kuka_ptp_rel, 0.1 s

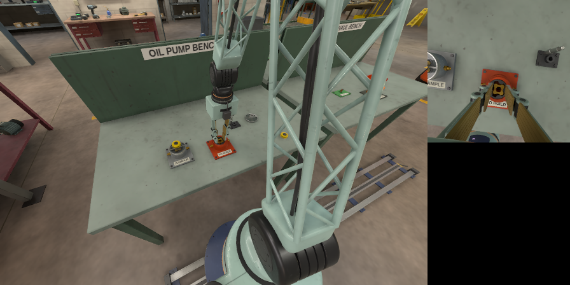R joints 7 21 137 0 22 -7, 523 -64 71, 0 0 -100, 0 -100 0, 38. Torso joints 59. Base. Camera 51 179 636, 60 -26 -76, -40 -92 0

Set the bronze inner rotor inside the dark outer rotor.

GRIP(48.0)
